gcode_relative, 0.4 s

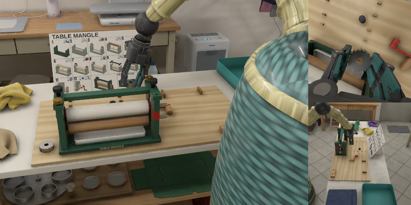R 727 -435 179, 22 14 -97, -63 -73 -24, 46. Base. Camera 64 462 706, 46 -74 -49, -84 -54 2

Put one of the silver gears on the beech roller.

G91 G1 X-34.2 Y-44.6 Z-16.9 A19.1 B-1.9 C-19.6 S37.6
